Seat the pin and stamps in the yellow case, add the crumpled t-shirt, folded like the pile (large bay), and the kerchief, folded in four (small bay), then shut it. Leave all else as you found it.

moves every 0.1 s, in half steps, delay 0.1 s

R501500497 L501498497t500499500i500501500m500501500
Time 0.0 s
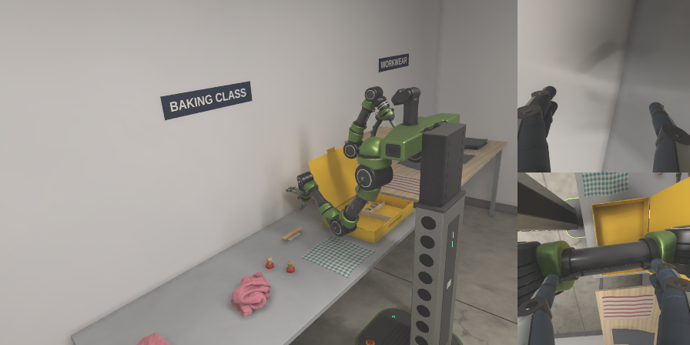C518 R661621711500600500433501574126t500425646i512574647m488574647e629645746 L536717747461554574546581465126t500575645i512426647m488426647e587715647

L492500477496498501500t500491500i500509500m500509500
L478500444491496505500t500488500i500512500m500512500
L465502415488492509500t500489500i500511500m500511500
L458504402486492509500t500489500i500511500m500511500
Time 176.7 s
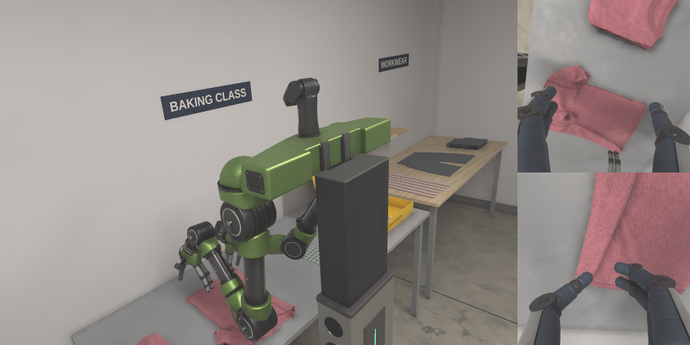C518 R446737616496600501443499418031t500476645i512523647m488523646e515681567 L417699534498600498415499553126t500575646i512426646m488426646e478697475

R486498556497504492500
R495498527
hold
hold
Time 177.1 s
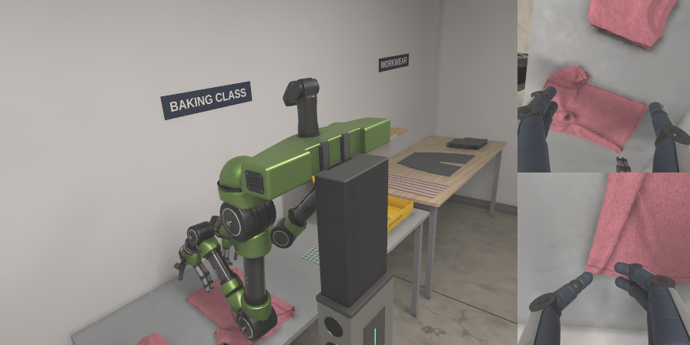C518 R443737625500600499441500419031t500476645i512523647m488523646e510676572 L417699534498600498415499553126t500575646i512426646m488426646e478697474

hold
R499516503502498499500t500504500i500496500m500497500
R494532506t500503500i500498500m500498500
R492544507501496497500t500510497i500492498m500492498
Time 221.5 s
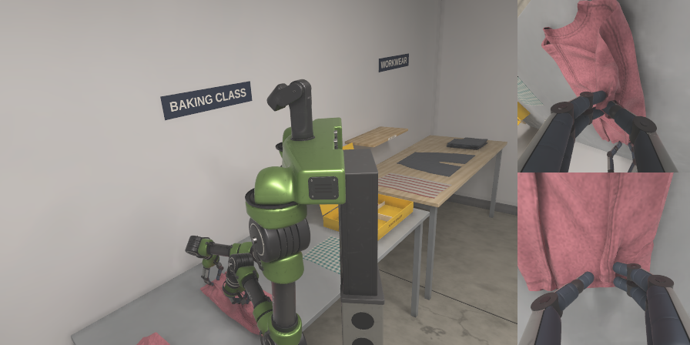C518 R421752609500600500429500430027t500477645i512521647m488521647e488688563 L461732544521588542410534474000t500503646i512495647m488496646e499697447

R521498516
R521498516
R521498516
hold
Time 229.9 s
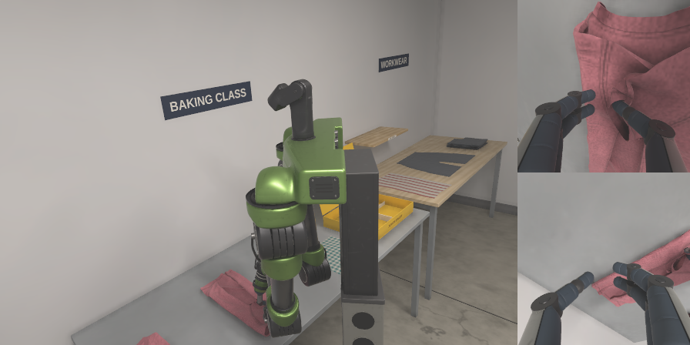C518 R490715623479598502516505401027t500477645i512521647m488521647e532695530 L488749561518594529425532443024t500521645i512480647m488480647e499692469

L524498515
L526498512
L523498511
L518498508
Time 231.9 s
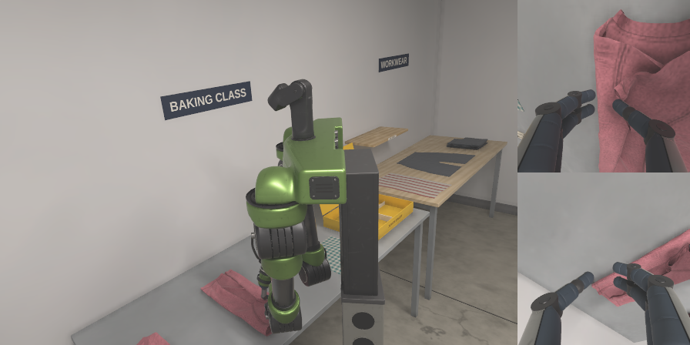C518 R490715623479598502516505401027t500477645i512521647m488521647e532695530 L492744563519594529424533444024t500521645i512480647m488480647e500692471

L484468485510512503500
L484468485508512504500
L484468486508512504500
L490478489
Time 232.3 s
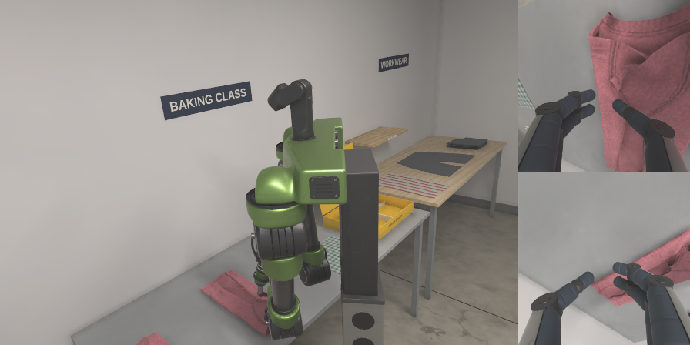C518 R490715623479598502516505401027t500477645i512521647m488521647e532695530 L489738561519593533420534451024t500521645i512480647m488480647e499693467

hold
L499496498503500501500
hold
hold
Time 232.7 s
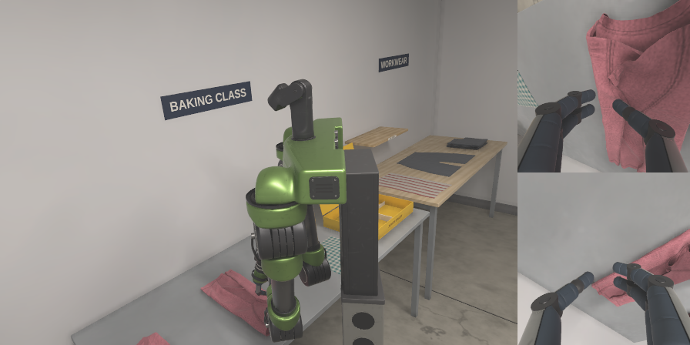C518 R490715623479598502516505401027t500477645i512521647m488521647e532695530 L487736561519592534418534454024t500521645i512480647m488480647e499694465

hold
R499498498 L501500496
R497498497 L499500496 B500500498
R492498496500498500500 L496498495 B499500496
R489498493 L494498494500498500500 B499500495
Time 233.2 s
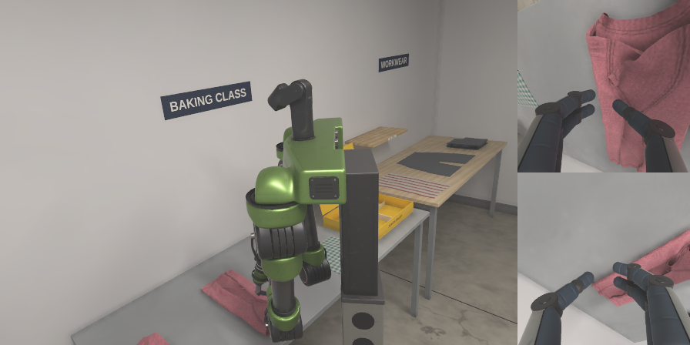C518 R490715623479598502516505401027t500477645i512521647m488521647e532695530 L487736561519592534418534454024t500521645i512480647m488480647e499694465

R487498494500498500500 L491498493500496500500 B499500494
R483498493500496500500 L491500493500496500500 B499500492
R478498493 L488500491500496500500 B499501490
R473498491500494500500 L487500492500496500500 B499501489
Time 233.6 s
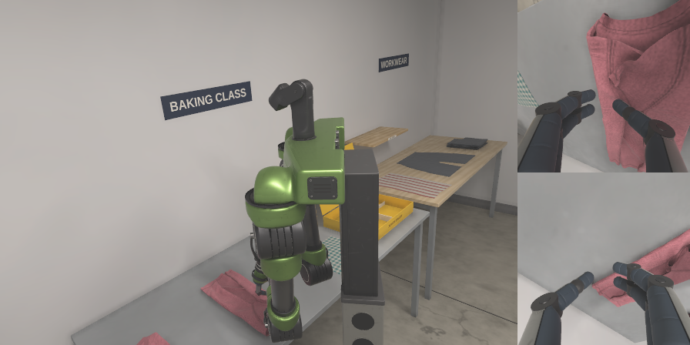C518 R491715623479598502515505401027t500477645i512521647m488521647e533695531 L488736561519592534418534454024t500521645i512480647m488480647e499694465

R471498489500494500500 L483498489500494500500 B499500488
R466498489500494500500 L481498490500492500500 B498500487
R465500491500494500500 L480498490500492500500 B498501486
R464498488500492500500 L479498489500492500500 B498501484
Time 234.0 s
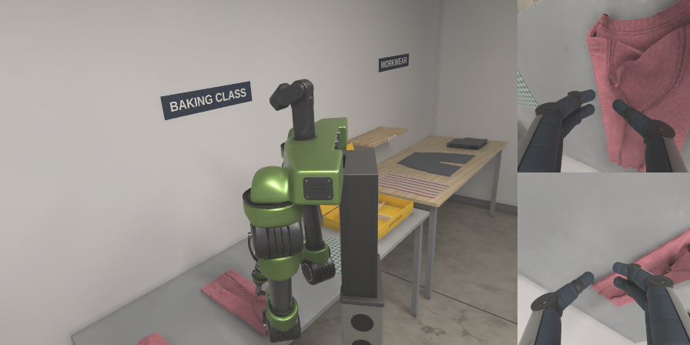C518 R491715623480598502515505401027t500477645i512521647m488521647e536695532 L488736561519592534418534454024t500521645i512480647m488480647e498694465

R458498485501492502500 L477498485500492500500 B498500483
R455498487501490502500 L476498485500492500500 B498500482
R453498487500490500500 L474500486500490500500 B498501481
R450498486500490500500 L472500487500490500500 B497501480
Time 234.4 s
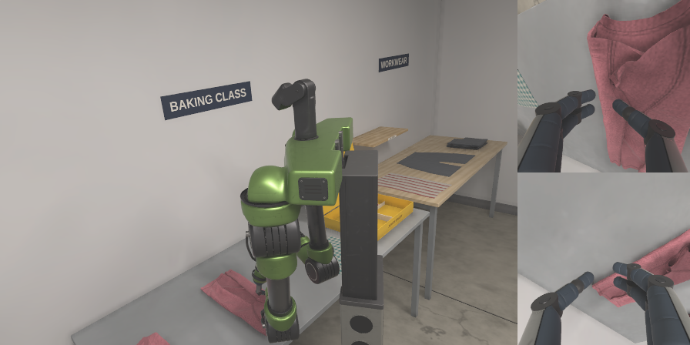C518 R491715623480598502515505401027t500477645i512521647m488521647e541696534 L488736561519592534418534454024t500521645i512480647m488480647e496694465

R450498484500490500500 L470500483501490502500 B497501480
R449498482501490502500 L470498483501490502500 B497500479
R445498484499490503500 L470498481500490500500 B497501478
R443498482498488501500 L466498483500488500500 B497501477
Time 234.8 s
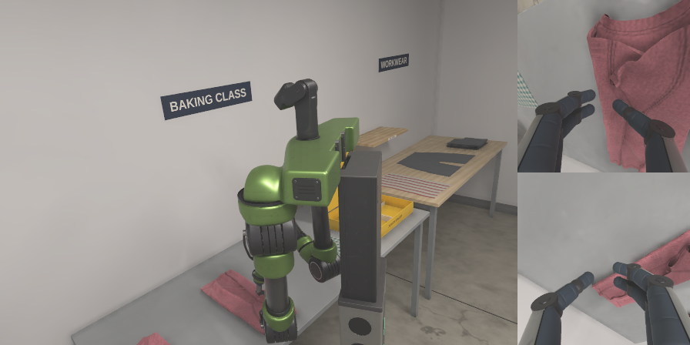C518 R491715623479598502515505401027t500477645i512521647m488521647e545696536 L488736561519592534418534454024t500521645i512480647m488480647e495695465

R441498483500488500500 L466500483500488500500 B497501476
R440498481500488500500 L466498483500488500500 B497500476
R438498482501488502500 L465498481500488500500 B497501476
R438498482501488502500 L465498481500488500500 B497501476
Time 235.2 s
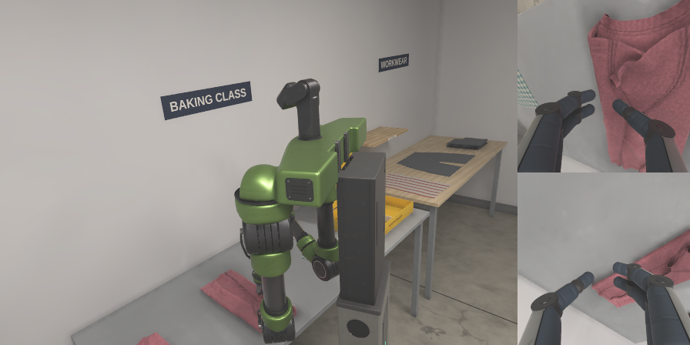C518 R491715623480598501515505401027t500477645i512521647m488521647e548697539 L488736561519592534418534454024t500521645i512480647m488480647e494695465

R438496482500488500500 L465500481501488502500 B497501475
R438496482500488500500 L465500481501488502500 B497501475
R438498482500488500500 L463500481500488500500 B497501475
R438498482501488502500 L463498481500488500500 B497501475
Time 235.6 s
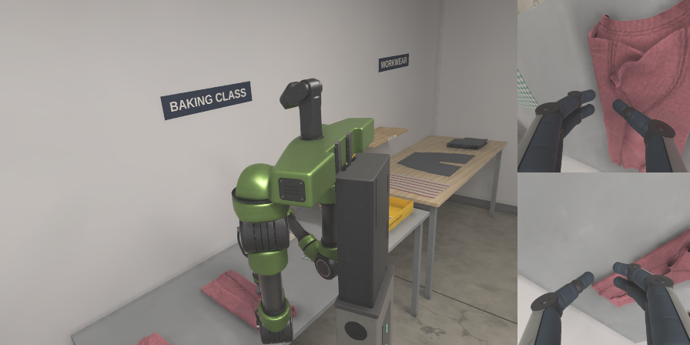C518 R492715623480598502515505401027t500477645i512521647m488521647e551697541 L488736561519592534418534454024t500521645i512480647m488480647e492696465

R438498482501488502500 L463498481500488500500 B497501475
R438498482501488502500 L465498481500488500500 B497501476
R438498482500488500500 L465498481500488500500 B497500476
R438498482500488500500 L466500483500488500500 B497500476
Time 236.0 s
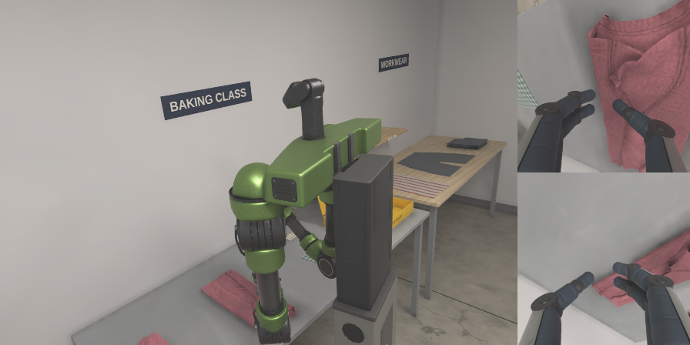C518 R492715623479598502515505401027t500477645i512521647m488521647e554697543 L488736561520592534418534454024t500521645i512480647m488480647e491696465

R441498483500488500500 L466500483501488502500 B497501477
R443498482498488501500 L466500483501488502500 B497501478
R444498482500488500500 L468498482500488500500 B497501478
R445498484501488502500 L469498484500488500500 B497501478
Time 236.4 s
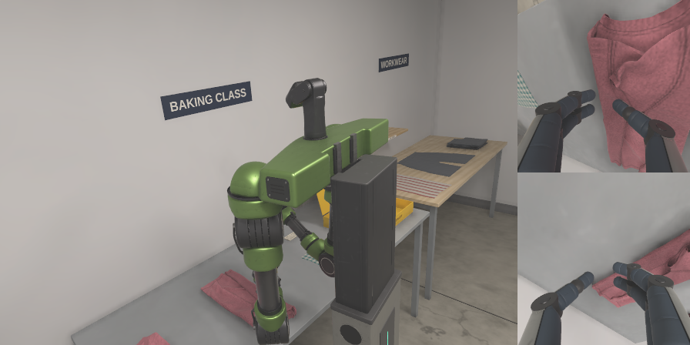C518 R491715623480598501515505401027t500477645i512521647m488521647e555697544 L488736561519592534418534454024t500521645i512480647m488480647e489696465

R448498485501490502500 L471500485500490500500 B497501479
R450498486500490500500 L471500485500490500500 B498501481
R452498485500492500500 L473500484500492500500 B498500482
R453500487500492500500 L474498486500492500500 B498500482
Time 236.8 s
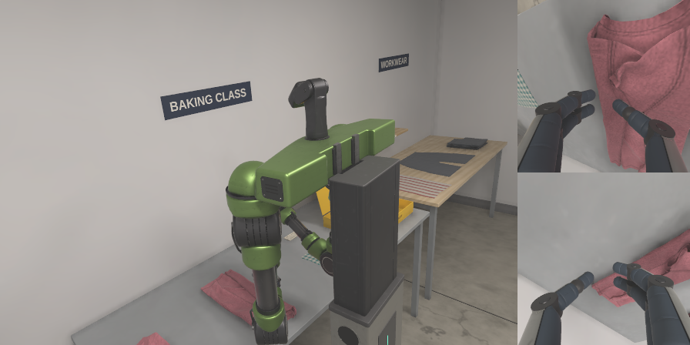C518 R491715623480598502515505401027t500477645i512521647m488521647e556697545 L488736560519592534418534454024t500521645i512480647m488480647e489697465

R457498488501492502500 L476498487500492500500 B498501483
R462498488501492502500 L479498489501492502500 B498501485
R464498488500492500500 L479500489501492502500 B498500486
R466498489500492500500 L481500488500492500500 B498500487
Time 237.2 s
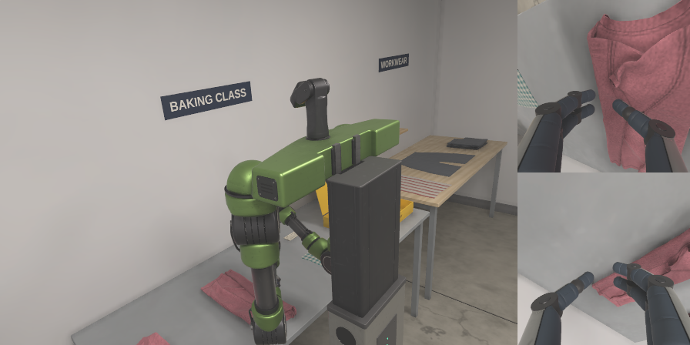C518 R491715623479598502515505401027t500477645i512521647m488521647e558696545 L488736561519592534418534454024t500521645i512480647m488480647e488697465

R469498492 L481498490500494500500 B499501488
R474498492500494500500 L484498491500494500500 B499501490
R476498492 L487498492 B499500491
R480498492500496500500 L489500493500496500500 B499500492
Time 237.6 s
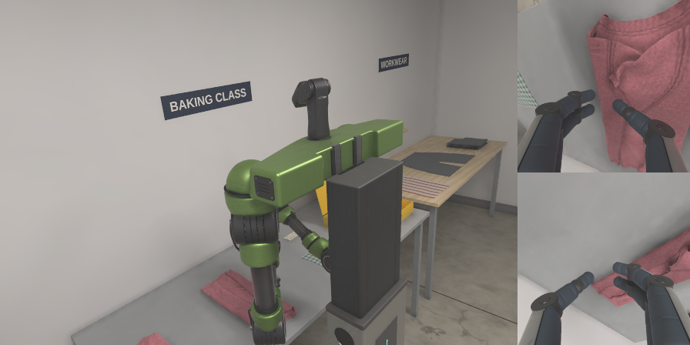C518 R491715623480598502515505401027t500477645i512521647m488521647e558696546 L488736560519592534418534454024t500521645i512480647m488480647e487697465

R485498493 L492500495 B499500494
R488498496 L494500494500498500500 B499500495
R492498496500498500500 L494498496500498500500
R495498498 B500500498
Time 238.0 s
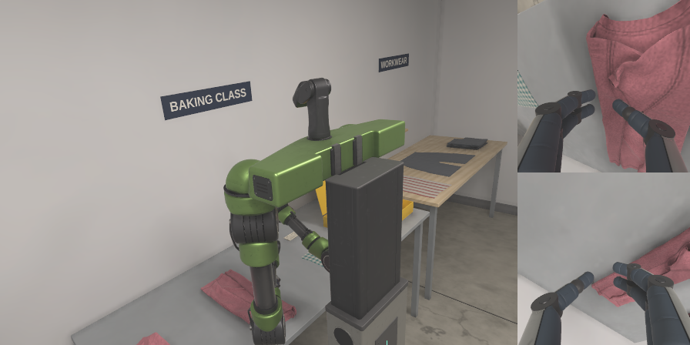C518 R491715623480598502515505401027t500477645i512521647m488521647e558696546 L488736560519592534418534454024t500521645i512480647m488480647e487697465

hold
hold
L501500497
hold
hold
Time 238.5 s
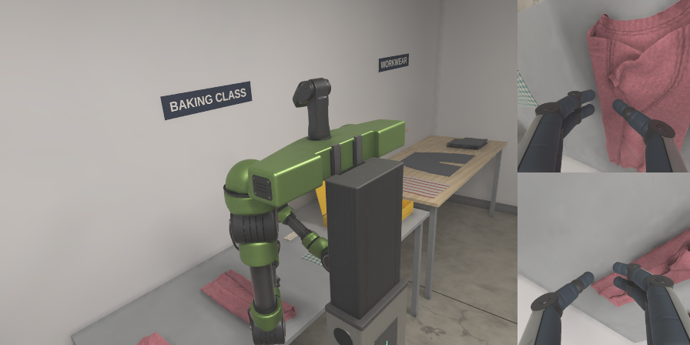C518 R490715623480598501515505401027t500477645i512521647m488521647e558695546 L487736560519592534418534454024t500521645i512480647m488480647e487697465

hold
R480506499500494500500t500498500i500503500m500503500 L473492501500510506500t500503500i500497500m500496500
R460512500502488499500 L445486507500522513500t500504500i500496500
R442516500502484499500t500498500 L425480510500530517500
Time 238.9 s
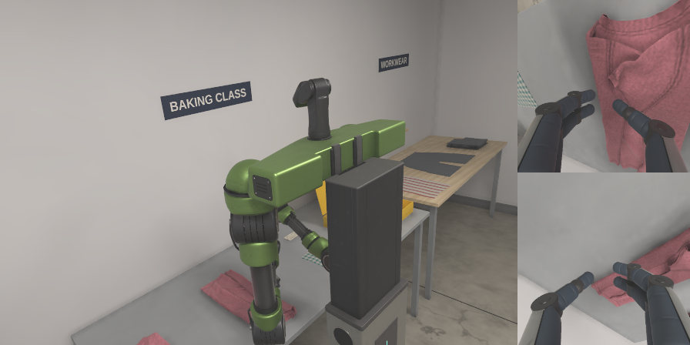C518 R489715623480598501517505402029t500477645i512522647m488522647e556695547 L485736561518593533416532456027t500523645i512479647m488479647e487697466

R438518499501484497500 L419478512500532517500
R438518499501484497500 L419478510500530517500
R440518498502484499500 L421478510500530519500
R442518500502484499500 L421478510500532519500
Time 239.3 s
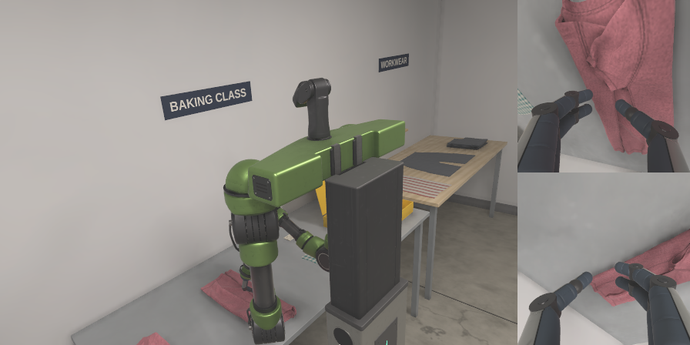C518 R478719623481598500527505404032t500475645i512524647m488524647e551694550 L471732563515594530407524473032t500525645i512476647m488476647e486697468

R442520500500484500500 L421478510500532519500
R444524499500486500500 L421478510500532519500
R447526500500490500500 L422482513500530519500
R449528499500490500500 L421494529499532515500
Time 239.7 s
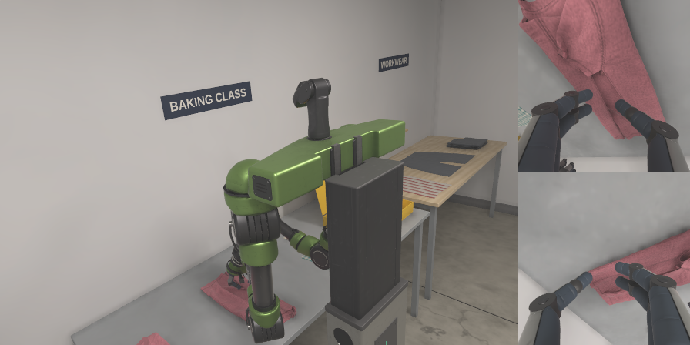C518 R468723623482598498536505407032t500475645i512524647m488524647e546692553 L457729565511596527401513492032t500525645i512476647m488476647e485697470

R449528501499490498500 L421510546498534511500
R449528499499490498500 L421520558497536510500
R449528499499490498500 L423524562497536510500
R449528499500492500500 L423524564499536509500
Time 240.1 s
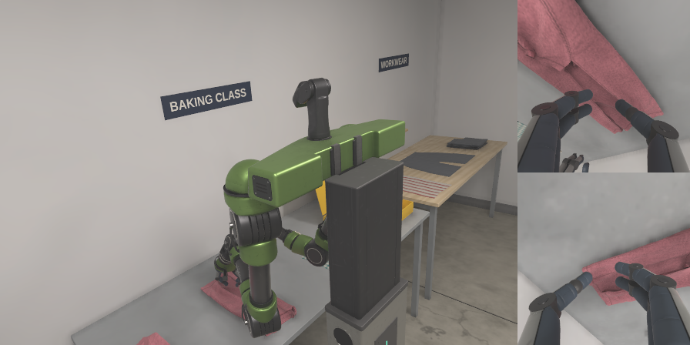C518 R459728623483599497541504409032t500475645i512524647m488524647e541690556 L443731573509597523401506513032t500525645i512476647m488476647e480695479

R449528501500492500500 L423522564499536509500
R451528499500490500500 L423522562497536510500
R451526499500490500500 L423522562497536510500
R451528501500490500500 L423524564496536508500
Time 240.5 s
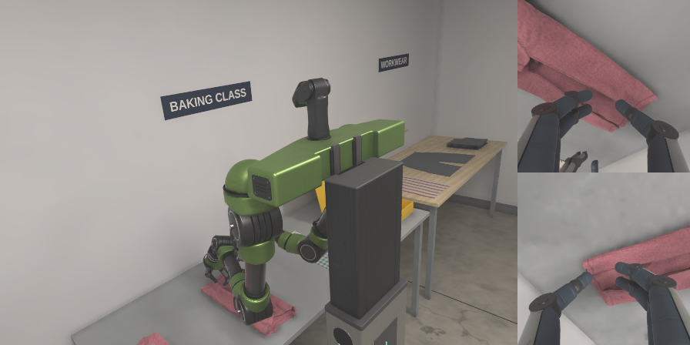C518 R450734624484599495546503411032t500475645i512524647m488524647e535687559 L429735584509598519406502534032t500525645i512476647m488476647e473691490

R449528501499492498500 L423524564498536507500
R449528499499490498500 L425522563498536507500
R453526498499492498500 L430520559499534509500
R468516499500494500500 L451512541498524507500
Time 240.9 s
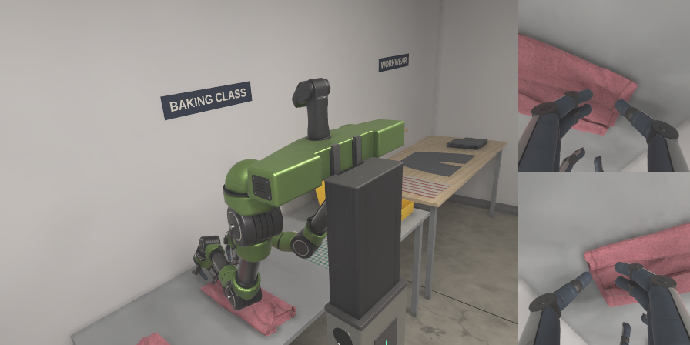C518 R441739624486599494552502414032t500475645i512524647m488524647e527682563 L415739595509599515416500554032t500525645i512476647m488476647e464684502

R485506499 L477506519
L495500504501504502500
hold
hold
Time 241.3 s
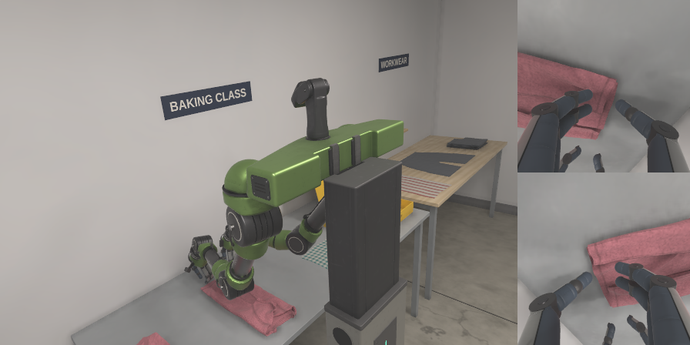C518 R437741624486599493553502415032t500475645i512524647m488524647e526681563 L410741599508599513421498561032t500525645i512476647m488476647e462682505

R501512504499498498500 L501512502499500498500
R499526509 L498526507497502499500
R498534511499498496500 L498534511495502498500
R498536511498498494500 L498536513496502499500
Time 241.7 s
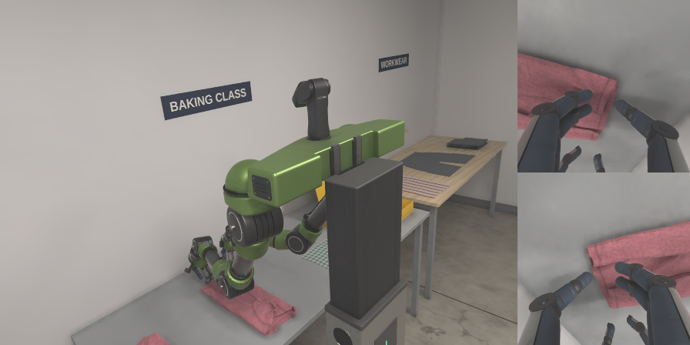C518 R437744625487599493554501416032t500475645i512524647m488524647e524679565 L410744600508599512421499561032t500525645i512476647m488476647e461680507

R498534511498498494500 L498536511496502499500
R500534511499498496500 L499534509496502499500
R501528508499498498500 L500526506
R501522504 L501520502
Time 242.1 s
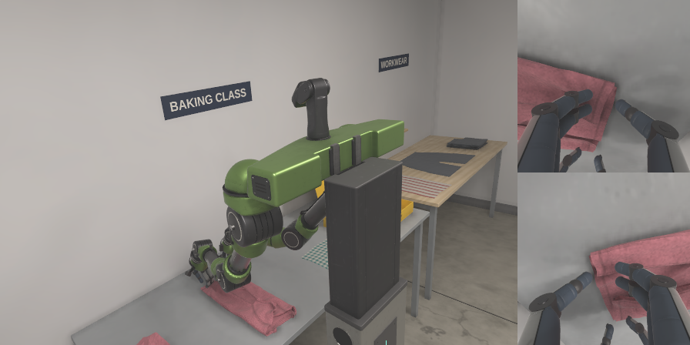C518 R437749627490599492555498416032t500475645i512524647m488524647e521676567 L409750602509599510422501562032t500525645i512476647m488476647e459677511

R500514500 L502516499
R501514497 L501514497
R501512497 L501512497
R503512497 L501512497
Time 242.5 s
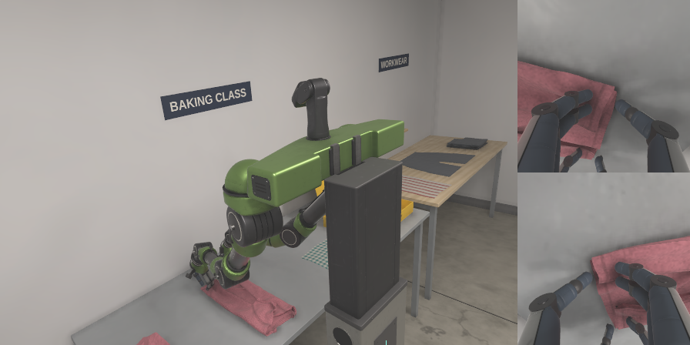C518 R436753627490599491555498417032t500475645i512524647m488524647e520675569 L409753603509599509422502563032t500525645i512476647m488476647e458676513

R502508499
L501506497
hold
R502500499
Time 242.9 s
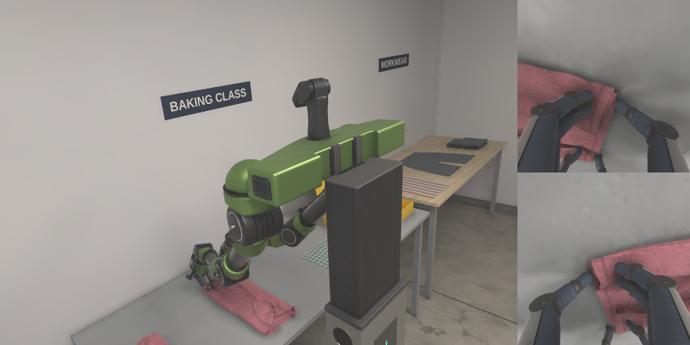C518 R437755627490599491555498417032t500475645i512524647m488524647e519674569 L409754603509599509422502562032t500525645i512476646m488476647e458675513

hold
Rt500504500i500496500m500496500 Lt500496500i500504500m500504500
R503500497t500505500i500495500m500495500 Lt500495500i500505500m500505500
Rm500495500 L504504494t500495500m500505500
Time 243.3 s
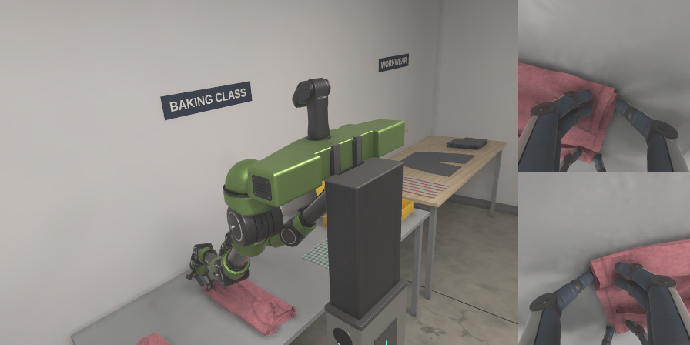C518 R437755627490599491555498417027t500478645i512522646m488521647e519674569 L409754603509599509422502562027t500522645i512478646m488479647e458675513

R502500495t500505500i500495500m500495500 L506504494t500495500i500504500m500505500
R502500495t500505500i500496500m500495500 L506504494t500495500i500504501m500505500
R504500494t500505500i500496500m500495500 L506504494t500495500m500505500
R504500494t500505500i500496500m500495500 Lt500495500i500503501m500505500
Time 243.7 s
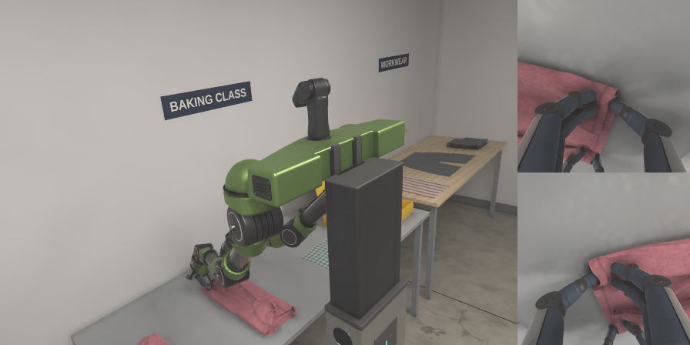C518 R437755627490599491555498417016t500484645i512517646m488516647e520675568 L410754602509599509422502562017t500517645i512482646m488484647e458676513

R504500494t500505500i500496500m500495500 L506504494t500495500i500504501m500505500
R504500494t500505500i500496500m500495500 Lt500495500i500504500m500506500
Rt500505500i500496500m500494500 Lt500495500i500505500m500506500
Rt500505500i500496501m500494500 Lt500495500i500504500m500506500
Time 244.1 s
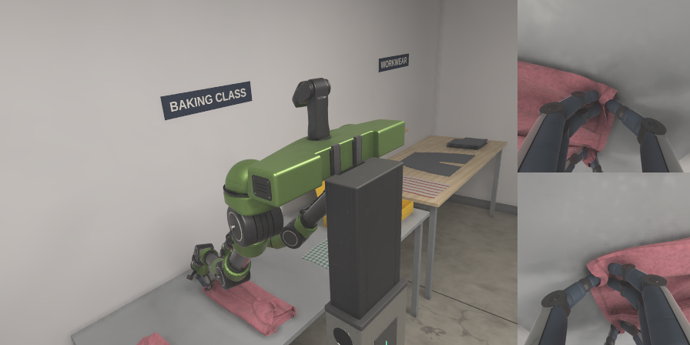C518 R438755626490599491555498417006t500489646i512513646m488510647e521676568 L411754602509599509422502562006t500511646i512486646m488490647e459677512

Rt500505500i500496501m500494500 L502504495t500495500i500504501m500506500
Rt500506499i500495500m500494499 Lt500494500i500504501m500506500
Rt500506499i500494499m500493499 Lt500494499i500504500m500507499
Rt500506499i500494499 Lt500495499i500501500
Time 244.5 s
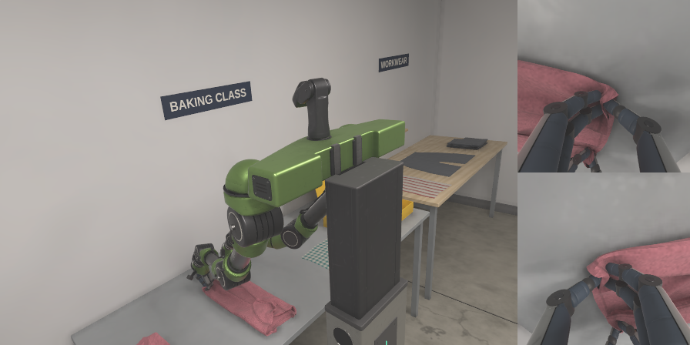C518 R438755626490599491555498417000t500492647i512510647m488506648e521676568 L411754602509599509422502562000t500508647i512488647m488494648e459677512

Rt500502499i500498499m500496499 Lt500488494i500508497m500510495
Rt500511495i500491497m500490496 L501506497t500480489i500514494m500517491
Rt500520489i500485493m500483491 Lt500474484i500519491m500522488
Rt500526484i500480490m500478488 Li500518492m500521489
Rt500525485 Lt500477486
